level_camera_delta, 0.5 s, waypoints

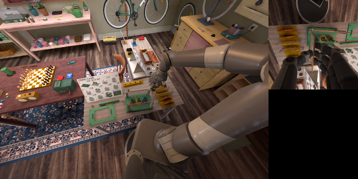R 167 624 411, -10 99 -1, -98 -10 -14, 0, tips 0 -12 175, 30 9 178, 0 9 177, -30 8 178. Base. Head 16 58. Camera 946, 0 85 52, 100 0 0

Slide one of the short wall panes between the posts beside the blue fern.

R501605503501499502500t500521489i500490496m500489495r500488495 B500500500 E499500
